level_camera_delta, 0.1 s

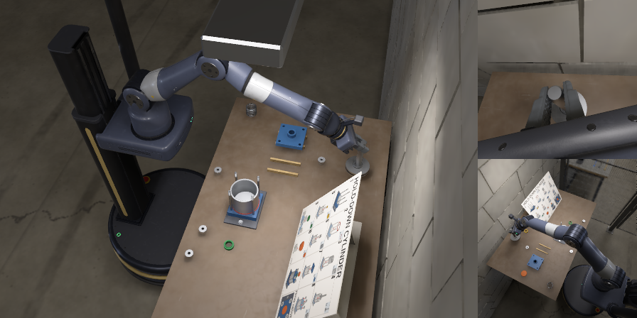R 338 1180 967, 71 70 5, 7 0 -100, 20. Base. Camera 1345, -4 78 62, 100 5 0

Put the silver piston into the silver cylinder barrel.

R475452493500501499489
